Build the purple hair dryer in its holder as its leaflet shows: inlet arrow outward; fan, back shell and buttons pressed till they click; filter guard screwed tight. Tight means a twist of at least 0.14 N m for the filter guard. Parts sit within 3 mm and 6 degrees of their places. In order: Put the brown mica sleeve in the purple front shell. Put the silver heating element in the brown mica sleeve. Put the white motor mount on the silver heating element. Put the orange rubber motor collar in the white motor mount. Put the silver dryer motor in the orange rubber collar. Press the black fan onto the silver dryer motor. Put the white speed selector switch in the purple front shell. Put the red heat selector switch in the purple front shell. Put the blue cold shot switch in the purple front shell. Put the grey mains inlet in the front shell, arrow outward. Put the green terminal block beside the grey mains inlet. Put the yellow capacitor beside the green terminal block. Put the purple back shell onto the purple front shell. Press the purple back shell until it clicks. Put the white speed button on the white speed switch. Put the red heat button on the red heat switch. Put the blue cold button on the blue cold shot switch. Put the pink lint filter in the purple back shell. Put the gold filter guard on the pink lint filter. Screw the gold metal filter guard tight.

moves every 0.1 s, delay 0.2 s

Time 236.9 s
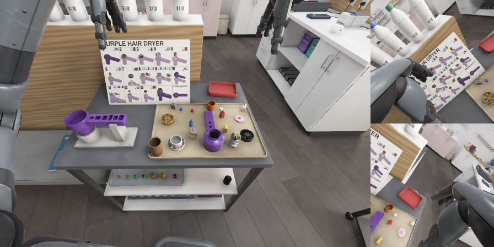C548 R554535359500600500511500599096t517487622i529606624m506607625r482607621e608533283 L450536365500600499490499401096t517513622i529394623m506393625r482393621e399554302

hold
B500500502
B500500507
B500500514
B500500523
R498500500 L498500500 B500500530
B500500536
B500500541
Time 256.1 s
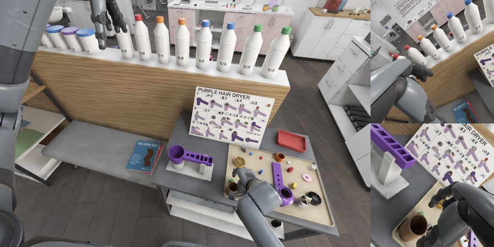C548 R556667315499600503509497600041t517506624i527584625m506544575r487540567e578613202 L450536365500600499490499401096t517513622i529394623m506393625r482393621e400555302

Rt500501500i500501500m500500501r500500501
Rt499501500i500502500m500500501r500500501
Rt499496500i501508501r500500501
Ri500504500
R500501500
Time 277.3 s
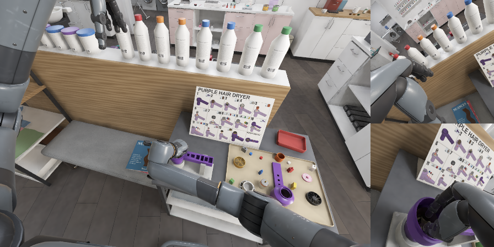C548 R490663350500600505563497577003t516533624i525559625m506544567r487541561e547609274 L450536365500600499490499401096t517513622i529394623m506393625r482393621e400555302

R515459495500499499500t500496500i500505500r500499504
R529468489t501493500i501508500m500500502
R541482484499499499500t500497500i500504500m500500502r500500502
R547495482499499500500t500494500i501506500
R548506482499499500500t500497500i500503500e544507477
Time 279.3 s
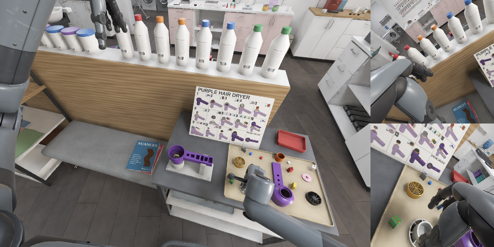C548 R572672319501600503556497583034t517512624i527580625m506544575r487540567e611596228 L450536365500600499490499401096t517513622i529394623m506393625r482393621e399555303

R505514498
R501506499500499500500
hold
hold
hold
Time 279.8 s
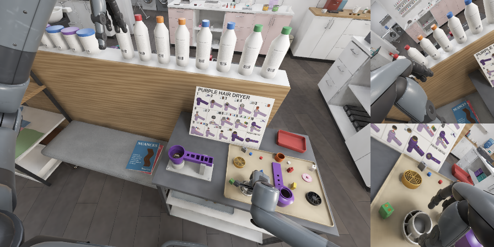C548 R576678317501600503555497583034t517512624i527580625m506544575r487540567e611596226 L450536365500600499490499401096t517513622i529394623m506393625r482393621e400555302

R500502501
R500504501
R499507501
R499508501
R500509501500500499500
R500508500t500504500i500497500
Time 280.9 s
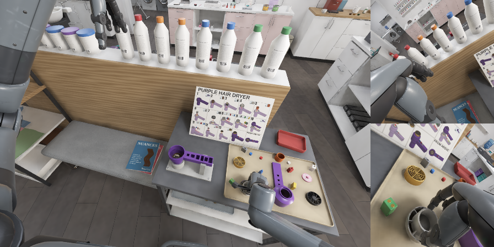C548 R576683318501600503555497583027t517516624i526576625m506544575r487540567e608599227 L450536365500600499490499401096t517513622i529394623m506393625r482393621e400555302

Rt501509499i499491498m500500497r500500497
Rt501511499i499490498
Rm500500497r500500497
Rt501512499i499489498m500500497r500500497
Rm500500497r500500497
R500498500m500500497r500500497
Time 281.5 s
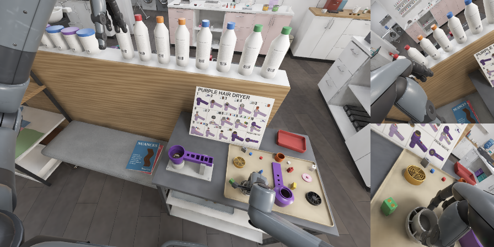C548 R576683318501600503555497583026t516517623i526574625m506544571r487541563e608599227 L450536365500600499490499401096t517513622i529394623m506393625r482393621e400555302

R500495500
R500491500m500500497r500501497
R500487499e507493501
R500485499t503511498m500500497r500501498
R500486500
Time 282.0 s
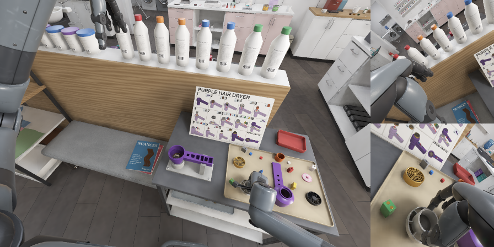C548 R576680318501600503555497583025t515517624i526574625m506544566r487541558e610597227 L450536365500600499490499401096t517513622i529394623m506393625r482393621e400555302

R500491500
hold
hold
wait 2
R498486501
R494472503500498500500
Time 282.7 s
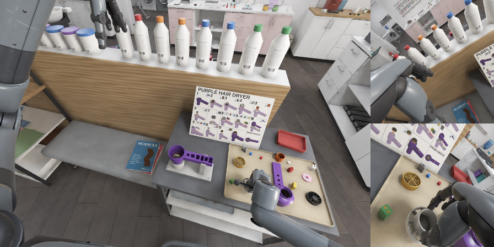C548 R576676317501600503555497583025t516517623i526574625m506544564r487542557e611595227 L450536365500600499490499401096t517513622i529394623m506393625r482393621e400554302

R485463506500495500500
R475462509500494501500e504494512
R466465513500493502500e499501518
R461471516500493502500e493509522
R456476517500492501500e487516526
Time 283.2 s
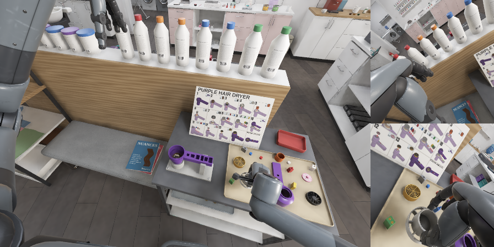C548 R570662320500600503550497586025t516517623i526574625m506544564r487542557e613593229 L450536365500600499490499401096t517513622i529394623m506393625r482393621e400555303

R454480518500492501500e483517529
R454485518500493501500e479517531
R453487518501493502500e476516532
R452488518501493502500e475514532
R452489519500493502500e473511533
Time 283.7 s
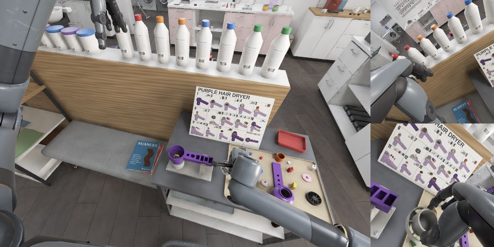C548 R547650329498600503538498592025t516517623i526574625m506544564r487542557e606600243 L450536365500600499490499401096t517513622i529394623m506393625r482393621e400555302

R452489519500493501500e471509533
R452489518500493502500e470506532
R452489518500492502500e469504531
R452491519500492502500e468501530
R452495519501493502500e467499528
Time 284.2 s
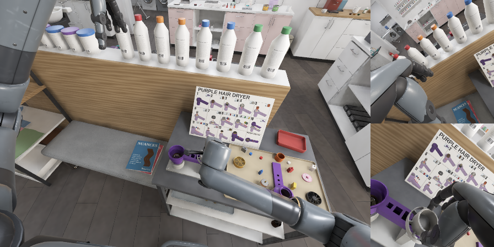C548 R518643340494600503524498597025t516517623i526574625m506544564r487542557e588606264 L450536365500600499490499401096t517513622i529394623m506393625r482393621e400555302

R453499518501493502500
R460508515500494501500
R469515512500495501500
R481519507501496502500
R492518503
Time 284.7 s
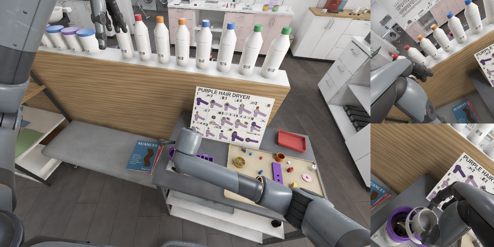C548 R496643349492600502513499599025t516517623i526574625m506544564r487542557e573606275 L450536365500600499490499401096t517513622i529394623m506393625r482393621e400555302

R499512501
hold
hold
hold
R501502500500500499500
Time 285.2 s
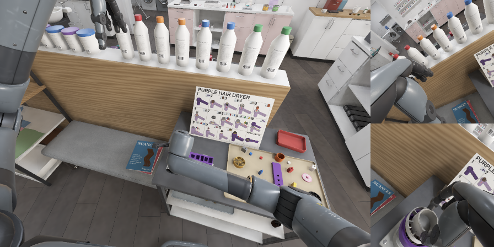C548 R490650351491600503510498600025t516517623i526574625m506544564r487542557e569606276 L450536365500600499490499401096t517513622i529394623m506393625r482393621e400555302

R501503500
R501504500
R501504499
R502504499
R502503500
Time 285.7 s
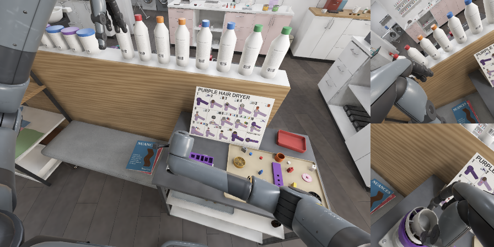C548 R491651351492600503510498600025t516517623i526574625m506544564r487542557e569606276 L450536365500600499490499401096t517513622i529394623m506393625r482393621e400555302

R501504500500500498500
R499505500500500496500
R497507500500500494500
R496508500501500494500t501508499i499492498m500501499r500501500
R498507500501500496500t501503500i500497500m500501500e495498505
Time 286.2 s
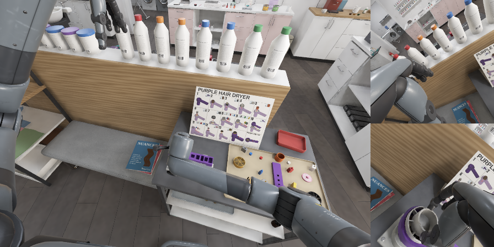C548 R491654351495600502509498600025t517517623i526574625m506544564r487542557e567607276 L450536365500600499490499401096t517513622i529394623m506393625r482393621e400555302

R499505500t500499500i500501500m500499500r500499500
Rt500499500i500501500m500499501r500499500
Rt500498500i500502500
Rt500498500i500502500
Rt500496500i500504500
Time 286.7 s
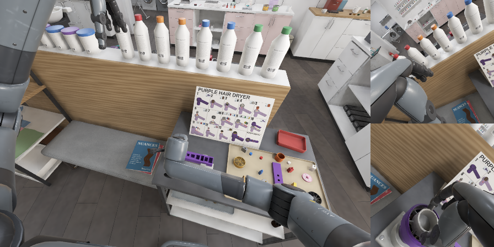C548 R490656351500600503509497600028t516515623i526576625m506544564r487542557e566606277 L450536365500600499490499401096t517513622i529394623m506393625r482393621e400554302

Rt500497500m500500501r500500501
hold
Rt500497500i500502500
Ri500502500
R502492499t500496500i500503500
R505479500500501500500t500497500i500502500
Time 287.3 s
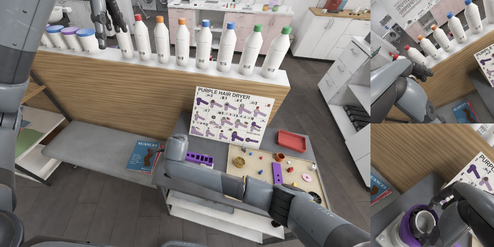C548 R490656351500600503509497600031t517514623i526579625m506544565r487542558e566606277 L450536365500600499490499401096t517513622i529394623m506393625r482393621e400554302

R518473501500503500500t501500500i500499500m500500502r500499502
R536476502500506499500t500501500i500499500m500500508r500499507
R550487502500508500500t500503500i500499500m500500509r500499508e532497490
R555497503500508500500t500507500i499495500m500500505r500500505e535497487
R556505503499508500500t500502500i500497500m500500502r500500503e533497483
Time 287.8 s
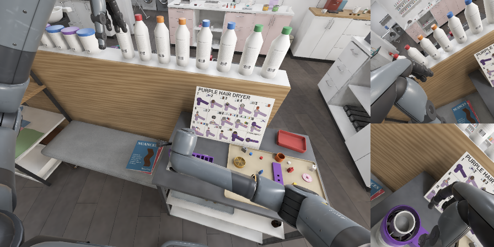C548 R504646352500600504517496598033t517512623i527580625m506543572r487540564e576605275 L450536365500600499490499401096t517513622i529394623m506393625r482393621e400555302

R555508503500508500500t500502500i500497500r500500501e530497481
R554509502500508500500i500501500m500500501e528496480
R555511502500508500500e527495481
R554511502500508500500i500501500e525494482
R555511502500508499500e523493482
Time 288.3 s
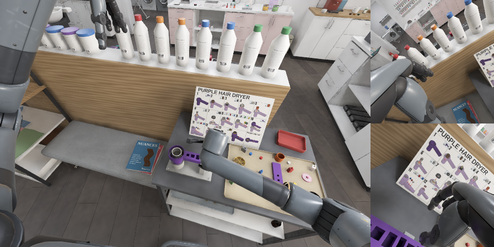C548 R534650353500600503531497595028t517516623i526577625m506544575r487540567e592603265 L450536365500600499490499401096t517513622i529394623m506393625r482393621e400555302

R556510503500508499500e521492483
R555510503500508500500e519492484
R554510502500508500500e517492485
R554510502500509500500e515491486
R555510502500509500500e513491488
